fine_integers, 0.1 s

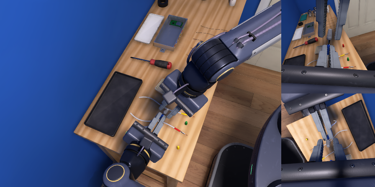R 490 74 242, 36 23 -90, 89 -37 26, 22. L 506 91 206, -5 -95 -31, -93 16 -34, 5. Camera 391 322 811, 29 -41 -86, -90 -42 -11
48982,7393,24166,24908,17543,6871,2187,50582,9110,20634,11511,-17632,12293,460

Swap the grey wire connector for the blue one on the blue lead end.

49054,7428,24143,24908,17532,6882,281,50581,9115,20634,11509,-17630,12297,0
